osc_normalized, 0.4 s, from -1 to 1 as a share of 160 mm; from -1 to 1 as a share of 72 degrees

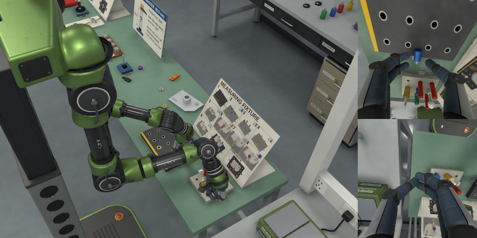R 424 -363 151, 0 0 -100, -20 98 0, 0, tips 0 -5 145, 12 4 146, -12 4 146. L 473 -61 67, 0 -12 -99, 100 6 0, 32, tips 0 25 146, 12 -24 147, -12 -24 147. Base. Camera -75 -942 1367, 35 60 -72, 86 -50 0

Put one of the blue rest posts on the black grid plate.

[0.000, 0.000, 0.000, 0.000, 0.000, 0.000, 1.00, 0.000, 0.000, 0.000, 0.000, 0.000, 0.000, 0.000, 0.000, 0.000, 0.000, 0.001, -0.005, -0.014, 0.000, 0.001, 0.49, 0.000, 0.000, 0.000, 0.000, 0.000, 0.000, 0.000, 0.000, 0.000, 0.000, 0.000, 0.000]
